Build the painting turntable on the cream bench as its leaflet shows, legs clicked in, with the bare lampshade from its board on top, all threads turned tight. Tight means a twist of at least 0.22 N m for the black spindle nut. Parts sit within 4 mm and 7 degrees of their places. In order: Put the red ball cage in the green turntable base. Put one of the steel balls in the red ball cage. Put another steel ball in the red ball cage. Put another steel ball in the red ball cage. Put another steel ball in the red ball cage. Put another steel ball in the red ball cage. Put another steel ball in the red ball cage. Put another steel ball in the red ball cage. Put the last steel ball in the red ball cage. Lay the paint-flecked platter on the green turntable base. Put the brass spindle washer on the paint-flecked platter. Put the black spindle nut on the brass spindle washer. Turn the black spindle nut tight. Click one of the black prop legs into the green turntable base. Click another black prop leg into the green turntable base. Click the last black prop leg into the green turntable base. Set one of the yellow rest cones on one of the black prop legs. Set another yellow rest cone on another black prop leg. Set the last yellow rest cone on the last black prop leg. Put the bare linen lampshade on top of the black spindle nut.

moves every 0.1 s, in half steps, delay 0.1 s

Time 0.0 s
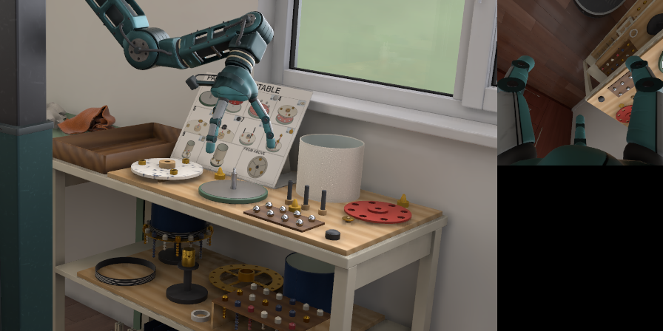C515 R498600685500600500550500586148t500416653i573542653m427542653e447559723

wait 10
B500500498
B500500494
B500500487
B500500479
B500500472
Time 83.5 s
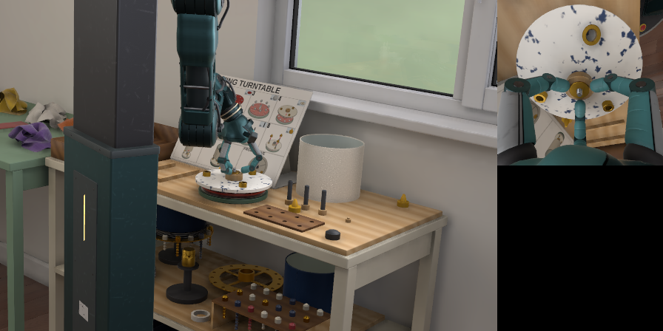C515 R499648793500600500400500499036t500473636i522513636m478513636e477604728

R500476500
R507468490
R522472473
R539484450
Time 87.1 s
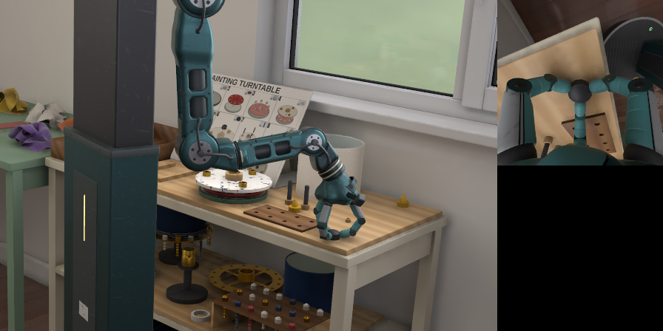C515 R560663715500600500400500499030t500476635i520512635m480511635e479609699

Rt500514492m519489486
Rt500510495i486491491m515491491
R500498500t500509495i487492492m513492492
R500490500i487492492e502490500
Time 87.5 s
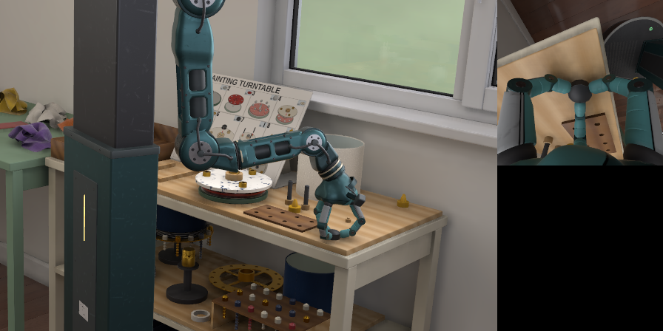C515 R560663715500600500400500499030t500476635i520512635m480511636e479609699

R502476500i487492492m513492491e502476500
R502462500e502462500
R500450500e500456500
R498444500e500454500
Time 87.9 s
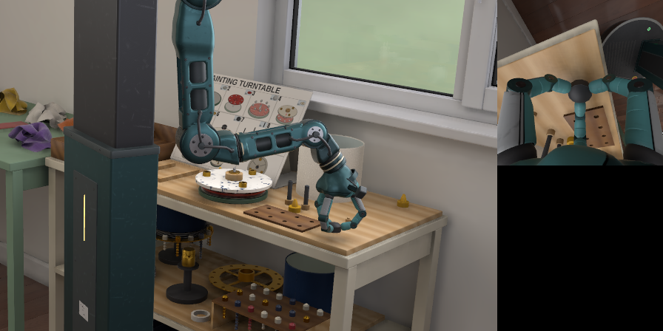C515 R561657715500600500400500499030t500476635i520512635m480511636e479605699

R500448500e500456500
R500456500e500458500
R500458500e500458500
R500458500e500458500
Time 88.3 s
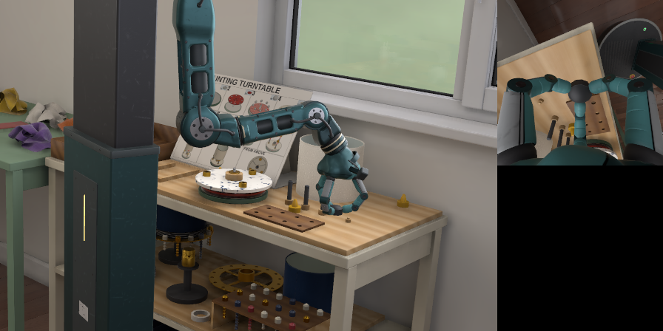C515 R560646715500600500400500499030t500476635i520512635m480511636e479594699

R500460500i488491492m513491491e500458500
R500466500i488491492m512491491e500458500
R500478500i488491492m512491491e500464500
Ri488491492m512491491
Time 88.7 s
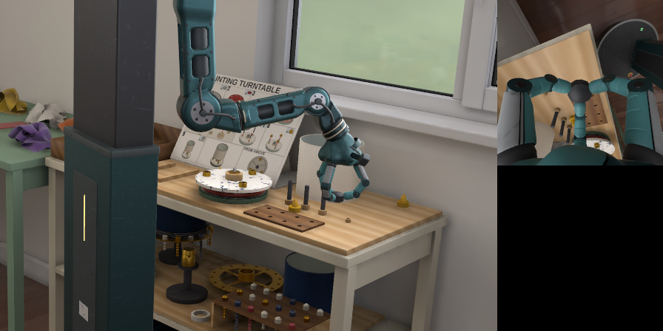C515 R561639715500600500400500499030t500476635i520512635m480511636e479587699

Ri488491492m512491491
Ri488491492m512491491
Ri488491492m512491491
Ri488491492m512491491
R494498506500496500500i488491492m512491491
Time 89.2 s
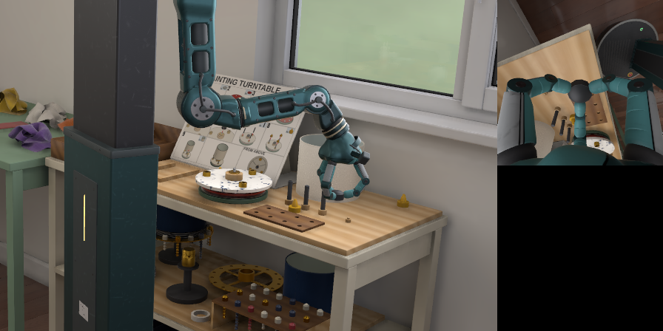C515 R561639715500600500400500499030t500476635i520512635m480511636e479585699

R483500521500490500500i488491492m512491491
R467500542500482500500i488491492m512491491
R450500565500472500500i488491492m512491491
R437498580500466500500i488491492m512490491
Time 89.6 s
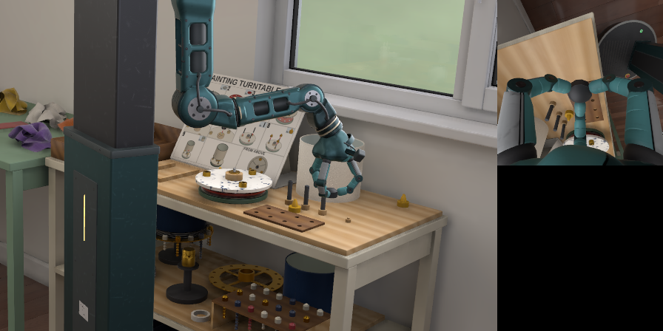C515 R556639721500600500400500490030t500476635i520512635m480511636e476585699

R430500588502462500500t500510494i487490491m513490490
R430500588502462500500t500512493i485489489m515489488
R430500588502462502500t500513492i484488488m517488486
R430498588502462502500t500514492i483487487m518487486
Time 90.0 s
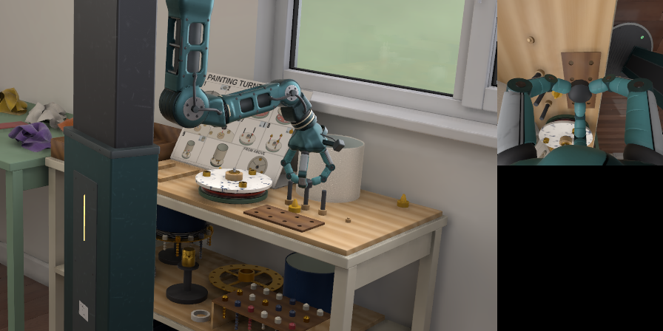C515 R540639741501600500408500461030t500476635i520512635m480511636e471585695

R430500590502460502500i483487487m518487486
R430500592502460500500i483487487m518487485
R430500592502462500500i483487487m518487485
R430500590502462502500t500514491i483487487m518487485
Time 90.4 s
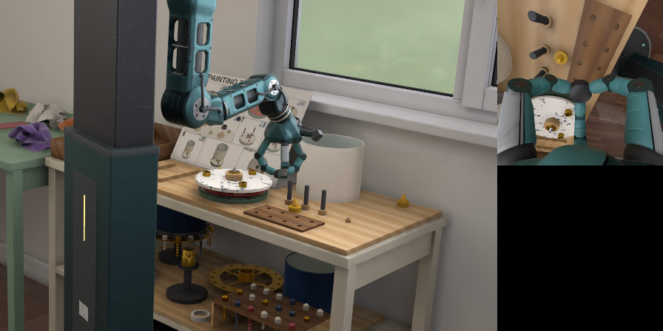C515 R527639758501600500421501439030t500476635i520512635m480511636e472585694

R430502590500462502500i483487487m517487485
R430502590500462502500i483487487m517487485
R430504590502462502500i483487487m517487485
R432506588502462502500i483487487m517487485
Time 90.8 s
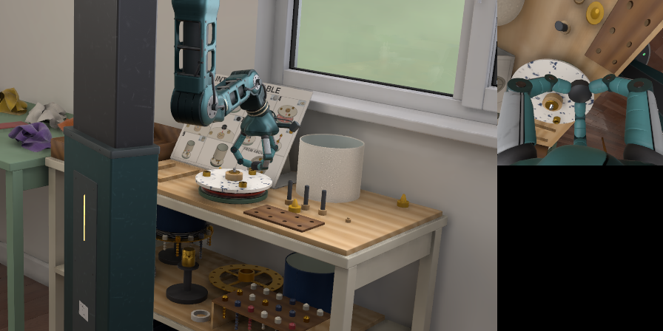C515 R513639776501600499440500420030t500476635i520512635m480511636e476585700

R435510584502464502500i483487487m517487486
R446512571502470502500i483487487m517487486
R467518542502482502500i483487487m517487486
R485516519502490500500i483487487m517487486
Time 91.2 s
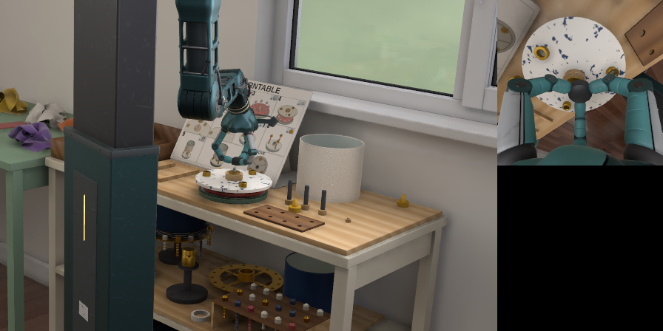C515 R500642792500600500461500408030t500476635i520512635m480511636e479584712

R496508506t500513492i485487489m516487487
Rt500509494i489490492m511490491
Ri489490492m511490491
Ri489490492m511490491
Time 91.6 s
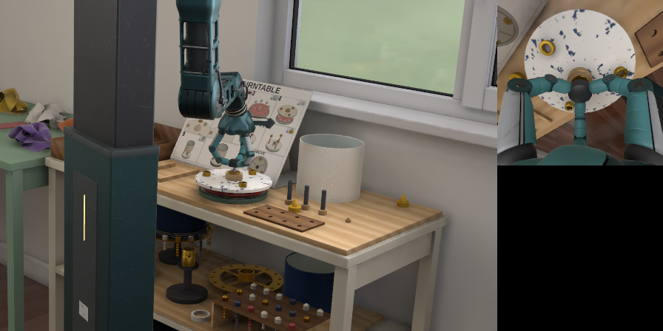C515 R499643793500600500463500407030t500476635i520512635m480511636e479584712

R500502500i489490492m511489491
R500504500i489490492m511489491
R498506500i489490492m511489491
R500506500i489490492m511489491
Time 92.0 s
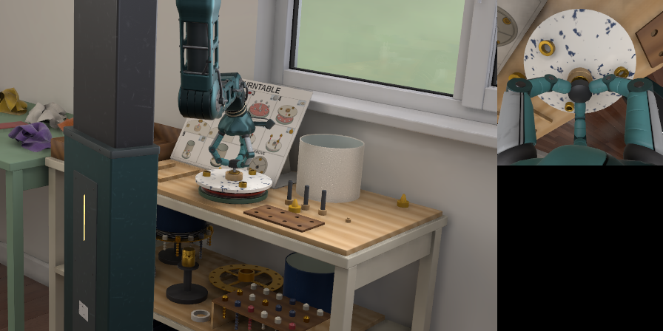C515 R499644793500600500463500407030t500476635i520512635m480511636e479584712

R500508500t500510494i489490492m511489491
R500512500i490490492m511489491
R500510500i490490492m511489491
R500506500i490490492m511489491
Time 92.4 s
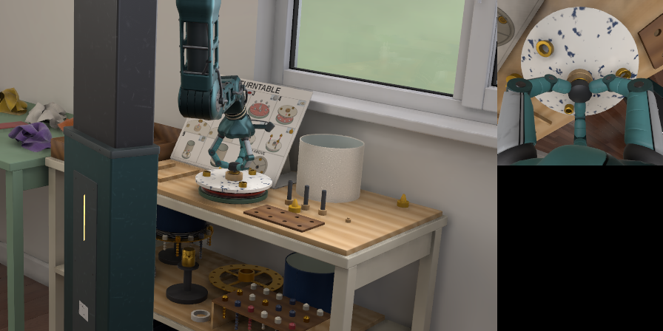C515 R499646793500600500463500407030t500476635i520512635m480511636e479584712

Rt500511493i488488491m513488489
Rt500513492i486487489m515487488
Rt500514491i484486488m517486486
R500500502i484486488m517486486
Ri484486488m517486486
Ri484486488m517486486
Ri484486488m517486486
R500500500i484486488m517486486
Ri484486488m517486486
Rt500515491i484486488m516486486
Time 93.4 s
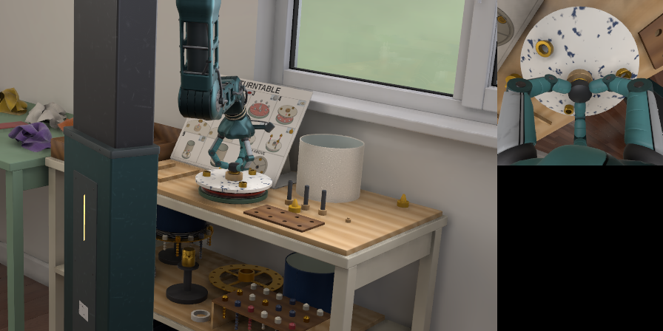C515 R499646793500600500463500407030t500476635i520512635m480511636e479584712

Ri484486488m516486486
R500500500500506500500t500512493i486487490m515487488
R500502500500538500500t500508495i491490493m510489492
R502502500500574502500t500506497i495492496m506492495
R502502500500594502500i495492496m506492495
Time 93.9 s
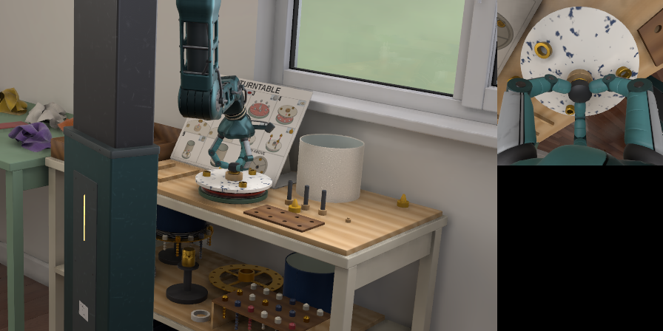C515 R499646793500600500453500412030t500476635i520512635m480511636e478584712

R502502500498596500500t500507496i494492496m507491494
R500502500498598500500t500508495i493491495m508491493
R500500500500598500500i493491495m508490493
R502500500500596500500i493491495m508490494
